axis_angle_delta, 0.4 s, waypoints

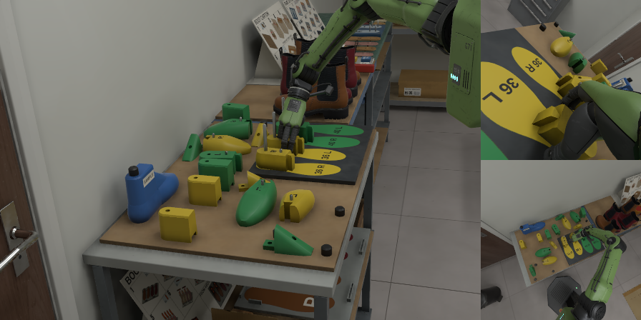R 359 -531 49, 18 -10 -98, 47 88 0, 67, tips 15 5 125, 24 87 125, 7 87 126, -10 40 63. Base. Camera 722 1074 746, -12 -91 -41, -98 16 -7

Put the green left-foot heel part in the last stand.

position: 0.1 0.0 1.1; gripper: 6.5; thumb: 0.0 0.1 0.0; index: 0.0 0.0 0.0; middle: 0.0 0.0 0.0; ring: 0.0 0.1 0.2
base: 0.0 0.0 0.0
